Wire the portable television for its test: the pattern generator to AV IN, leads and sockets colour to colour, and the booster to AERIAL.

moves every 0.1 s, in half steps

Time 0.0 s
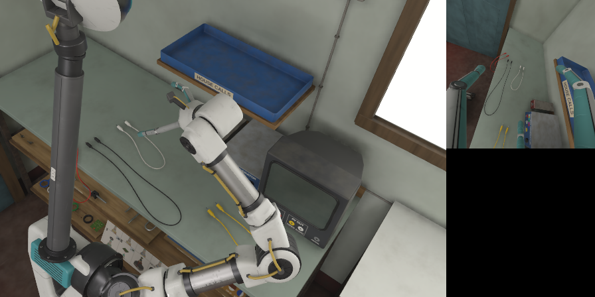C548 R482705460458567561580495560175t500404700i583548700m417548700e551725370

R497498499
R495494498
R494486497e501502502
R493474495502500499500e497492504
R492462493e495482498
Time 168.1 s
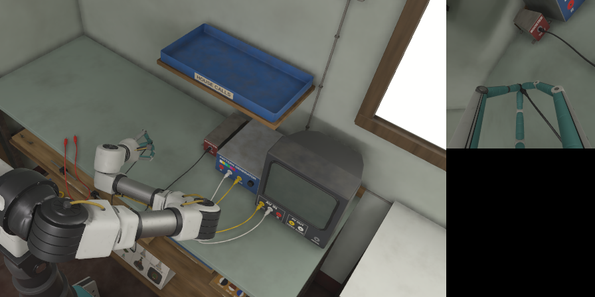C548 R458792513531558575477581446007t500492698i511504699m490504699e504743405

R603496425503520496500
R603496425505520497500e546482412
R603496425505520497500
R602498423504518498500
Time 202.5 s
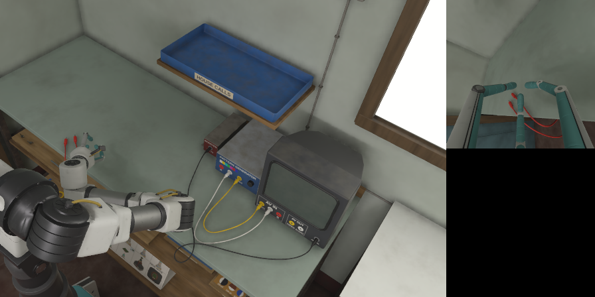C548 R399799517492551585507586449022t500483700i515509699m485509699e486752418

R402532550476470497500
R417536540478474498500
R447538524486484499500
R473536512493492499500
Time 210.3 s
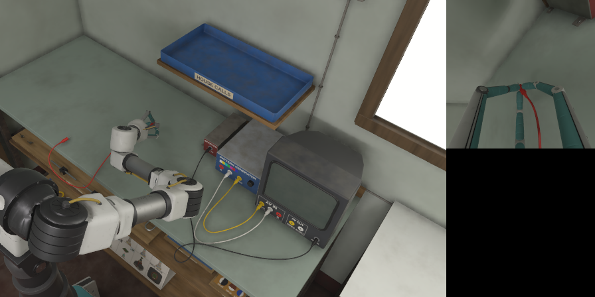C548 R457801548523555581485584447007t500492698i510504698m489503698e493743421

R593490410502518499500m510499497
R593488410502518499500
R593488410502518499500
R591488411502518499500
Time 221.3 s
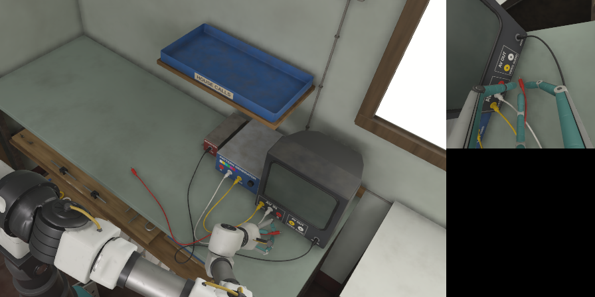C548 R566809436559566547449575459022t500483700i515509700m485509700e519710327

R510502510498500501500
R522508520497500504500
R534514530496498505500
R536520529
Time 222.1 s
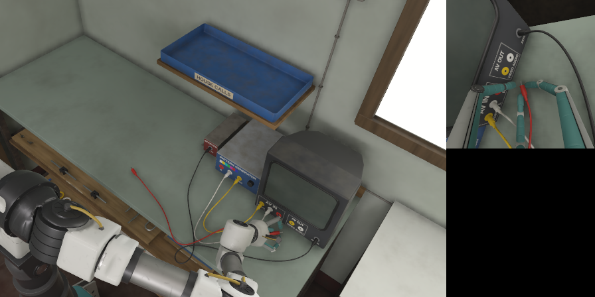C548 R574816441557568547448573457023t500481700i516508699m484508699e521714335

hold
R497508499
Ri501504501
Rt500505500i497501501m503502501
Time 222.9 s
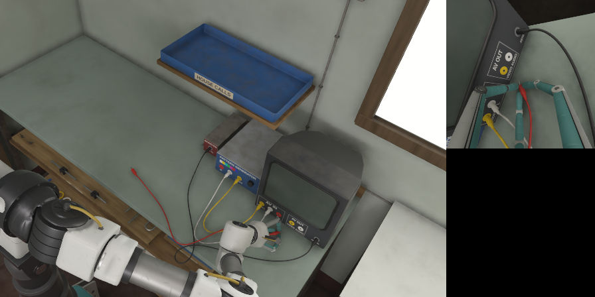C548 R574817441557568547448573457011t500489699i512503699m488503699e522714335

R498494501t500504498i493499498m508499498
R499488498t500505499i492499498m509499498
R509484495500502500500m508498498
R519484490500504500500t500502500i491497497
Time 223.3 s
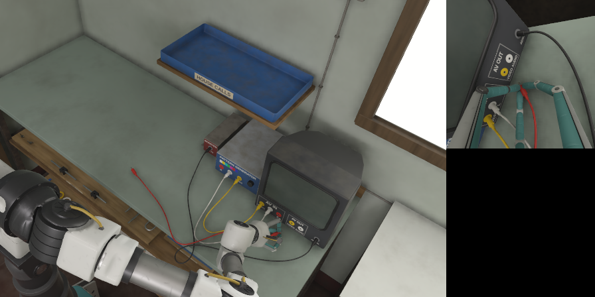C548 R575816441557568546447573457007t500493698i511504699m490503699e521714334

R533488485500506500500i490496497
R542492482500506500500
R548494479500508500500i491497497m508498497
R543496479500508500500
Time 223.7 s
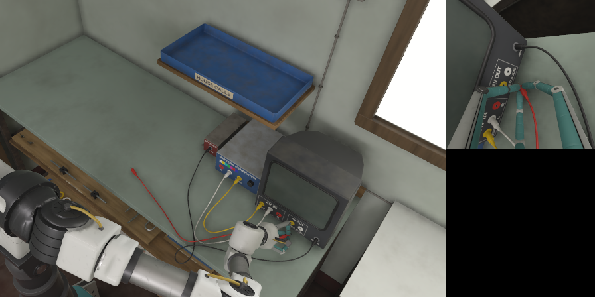C548 R583815438558568544445573459007t500492698i511504699m490503698e521713334

R533496480
R517496484
R492496493500498500500m508499498
R473498501500496500500
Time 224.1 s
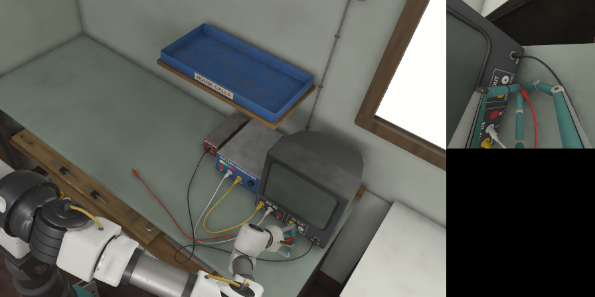C548 R585815435559569543445573460007t500492698i511504699m490503699e521712333

R466502504500494500500
R470504503
R480502501
R489500501500498500500i491498497
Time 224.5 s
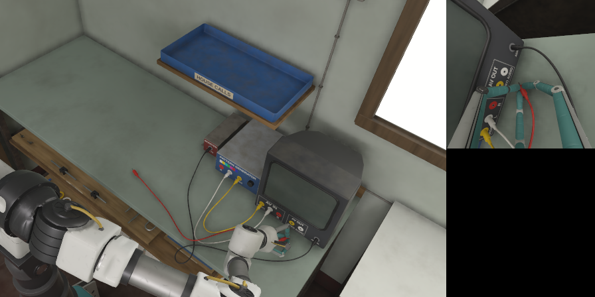C548 R581816436558568544445573459007t500492698i511504699m490503699e521713332

hold
hold
R497496499m509499497
hold
R497498495
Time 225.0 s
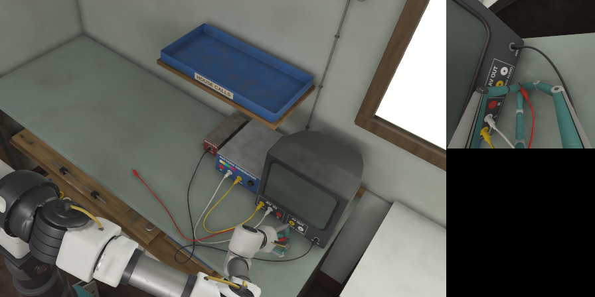C548 R581816436557569545446573458007t500492698i511504699m490503699e521713332

R497498490i494498498m506499498
Rt500501500i499500500m501500500
Rt500499500i501500500m499500500
Rt500498500i501501500m499501500
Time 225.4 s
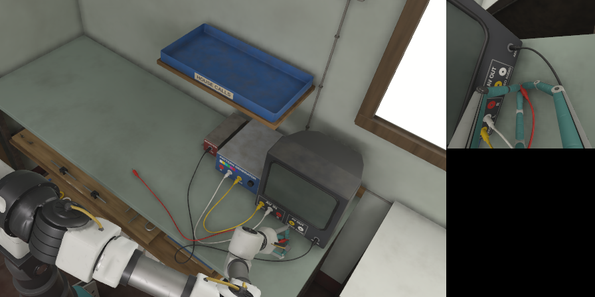C548 R580816435557569545446573458009t500492698i512504699m489504699e521712331

Rt500497500i501501500m498501500
Rt500497500i502501500m498502500
Rt500497500i502501500m497502500
hold
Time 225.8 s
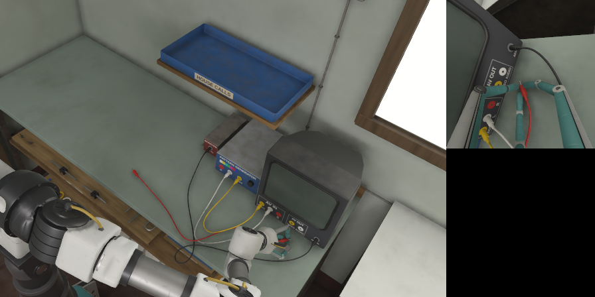C548 R580816435557569545446573458015t500488698i514505699m486505699e521712331

hold
Rt500497501i500501500m500501500
R497494499t500497501i500502500m500502500
R494486497t500497501
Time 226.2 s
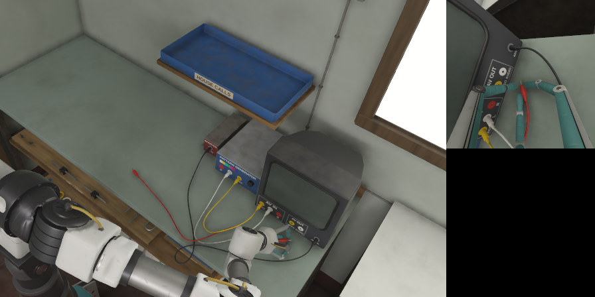C548 R580816435557569545446573458019t500485699i515507699m485507699e521712331

R488478495500502500500
R479472491501506497500
R468474487503512496500t500499500i500501500
R456480485503520494500
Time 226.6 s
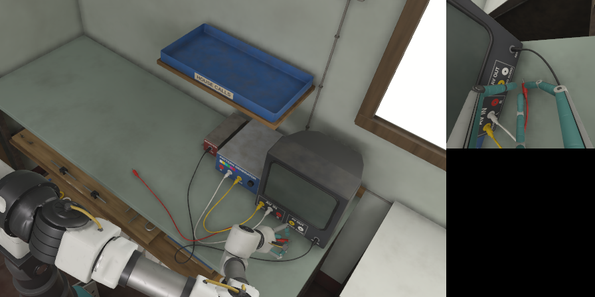C548 R578812433559568543445573460020t500484699i515508699m485508699e520711329

R449484484503524494500
R444484484503526494500
R450484486503524494500
R459488488502520495500e504504512
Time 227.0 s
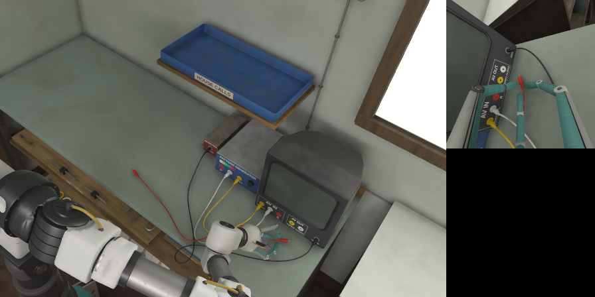C548 R570810430568565535443576470021t500483699i515509699m485508699e520712329

R470492491503514496500
R482494496501508497500
hold
R495496498500502500500
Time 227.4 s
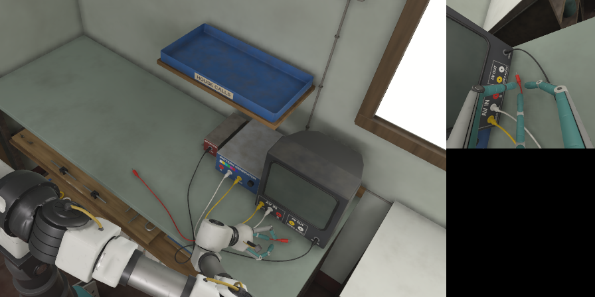C548 R566809428571563531442578475021t500483699i515509699m485508699e520713331

R496498500500502500500
hold
hold
hold
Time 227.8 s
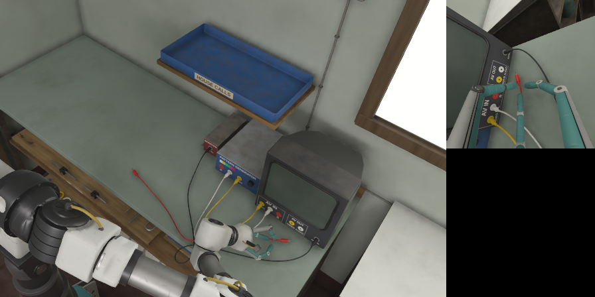C548 R566809428571563531442577475021t500483699i515509699m485508699e520713331

hold
hold
hold
R498498501
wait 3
R502498504499504503500
R509498509497510504500
R516498517497518506500
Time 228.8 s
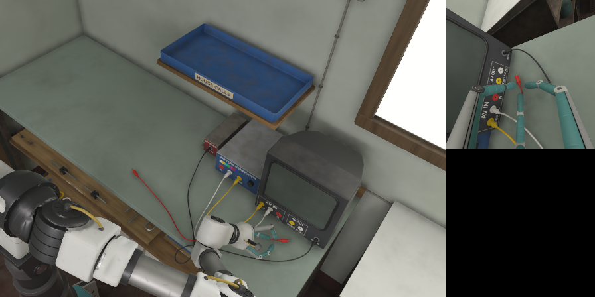C548 R567810429571565528440576477021t500483699i515509699m485508699e521713333

R520500521498524508500
R524502524497528511500
R527502526496530514500
R525504525496530514500
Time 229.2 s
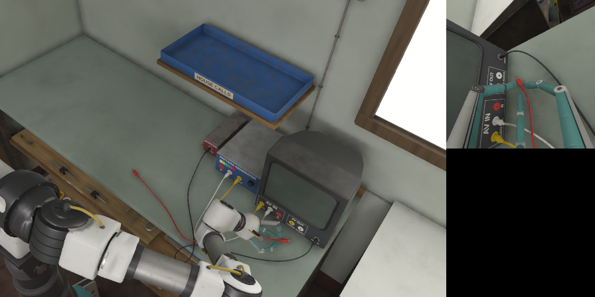C548 R572811432570570514431571486021t500483699i515509699m485508699e523716341

R525506521497526511500
R521514514499518507500
R520520508
R511522503
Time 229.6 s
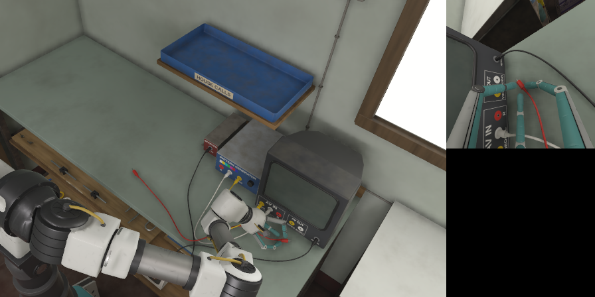C548 R576814435568573507427568493021t500483699i515509699m485508699e524718349

R504518500
R499512498
R497504499500500500500
Ri501502501m500502501
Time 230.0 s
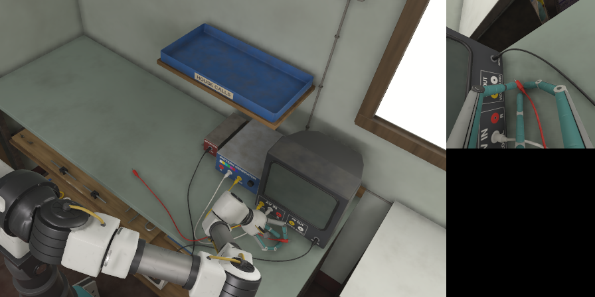C548 R577816435568573507427568493020t500483699i515506699m485507699e524719350

R498500501t500502500i499501501m502501501
Rt500504500i496500501m503500501
Rt500501500i499502500m501502500
Rt500505498i494498498m506498498
Rt500506498i492497498m508497498
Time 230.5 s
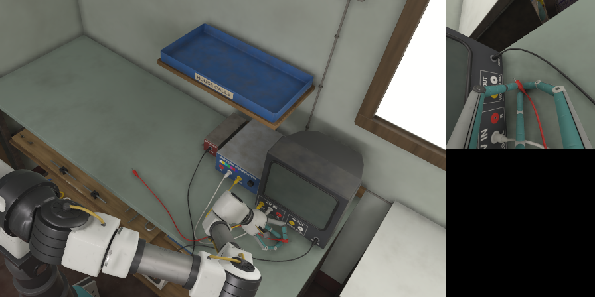C548 R577817435568573507427568493013t500486699i511505698m488505698e524719350

R499498498499502498500i493497498
R503496496500506496500
R507496496501510493500t500502500i495498499m505498499
R511496494501512493500
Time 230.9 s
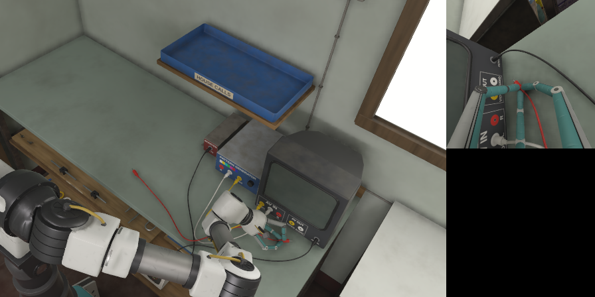C548 R577817434569572505428569495005t500491698i508504698m492504698e524720351

R514498492500514491500
R514498492501516488500i497500499m503500499
R512500493500516484500t500499500i498501499m502501499
R510500493499514480500t500498501i499501500m501501500
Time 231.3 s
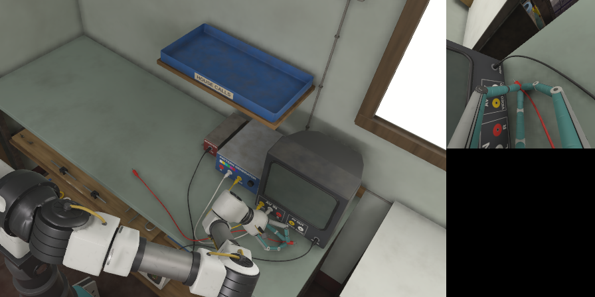C548 R581816433574567498433574502005t500491698i508504698m492504698e523723354

R507500492498510479500i500501500m500501500
R505500493499508478500t500498500i501501500m499501500
R503500494499506480500t500498501i503502501m498502501
R502502495500506482500i503502501m498502501
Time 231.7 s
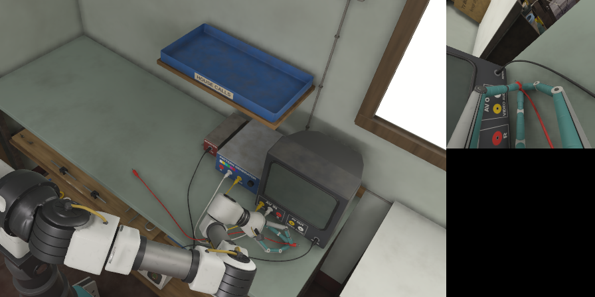C548 R583817431582558493443582505009t500488699i510505699m490505699e522727358

R502500495499504485500i501501501
R501500497499502489500
R501498497499502494500
R499498498
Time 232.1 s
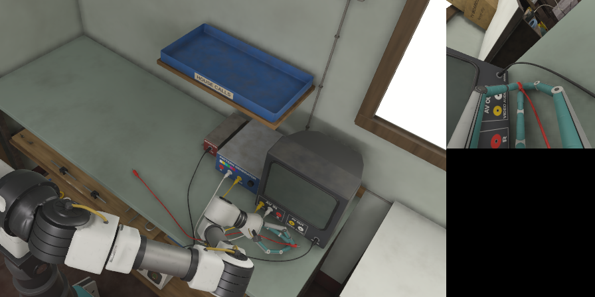C548 R583816431585552492449586505011t500487700i511506699m489506699e522729360

Ri501501500m499502501
hold
Ri501502500
Ri500501500m500502501
hold
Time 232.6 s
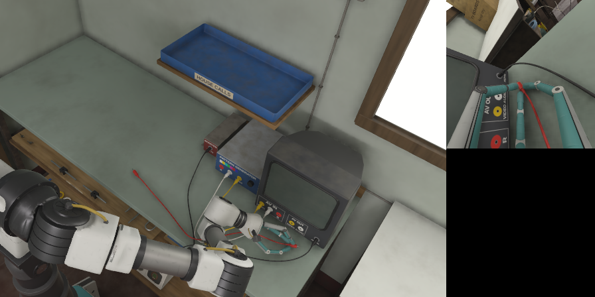C548 R584816430585551491449586505012t500487700i511506699m489506700e522729361

R497502499e502496504
R499506498
R499506498m500503500
R499506498t500503500i498501501m504501500
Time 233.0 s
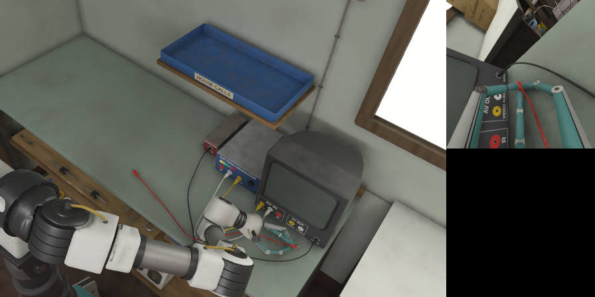C548 R583817430586551491449586505011t500487700i511504699m489504699e522729361

R499504498t500506500i496500501m505500500
R499500498m505500500
R500492500t500502499i498502500m503502500
R500484500t500506497i493499497m508499497
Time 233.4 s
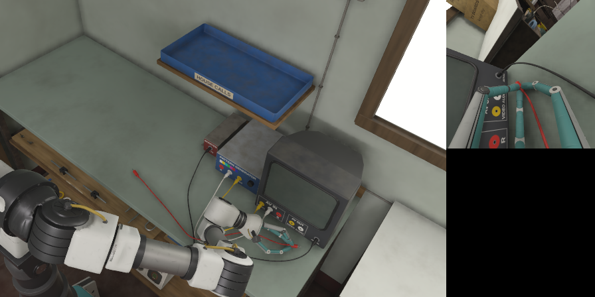C548 R583817430585551491449586505005t500491700i509503700m491503700e522729361

R496472500t500506497i491497496m509497496
R493462499i492497497
R489458501t500503499m506497498
R489462501
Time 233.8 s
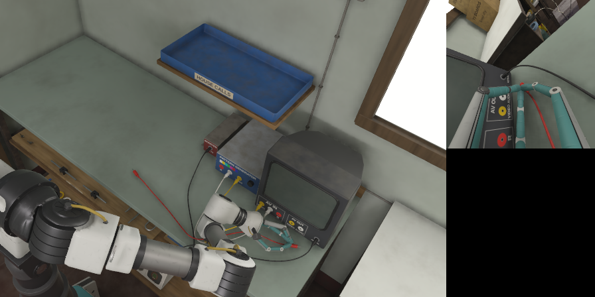C548 R583812430585551491449586505000t500495698i506503698m495503698e523727359

R489474501t500501501i498500501m502499501
hold
R496494500t500502501i497499501m503498501
Rt500501500i498499499m503498499
Rt500505498i493496497m507496497
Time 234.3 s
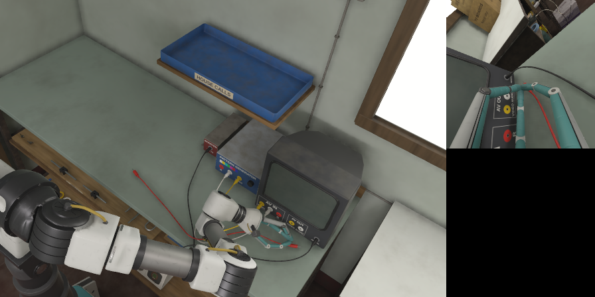C548 R582809430585551491449586505000t500495699i506503699m495503700e523726358

Rm508496496
Rm507496497
hold
R491496500t500503499i495498498m505497498
R483496502t500496500i501501499m498501499
R480496501t500490500i508505500m492505499
Rt500489500i509505500m490505500
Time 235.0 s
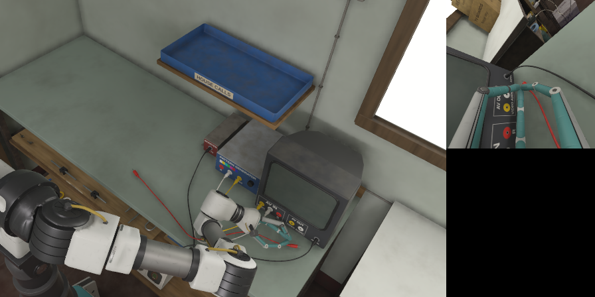C548 R580809431585551491449586505005t500490699i508504699m493504699e523726359

hold
Ri503502500
Rm499501500
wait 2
R504508500501502497500
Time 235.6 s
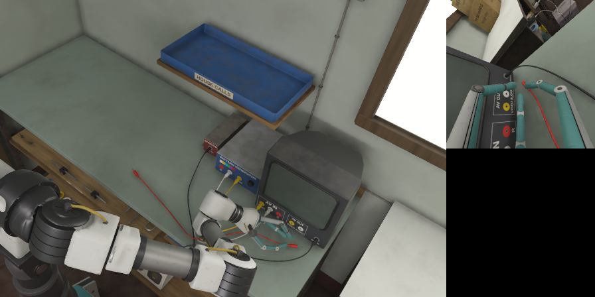C548 R580809431585551491449586505021t500483699i515509699m485509700e523726359

R512516498501504497500
R519526497500504500500
R519528497500504500500
R513524495
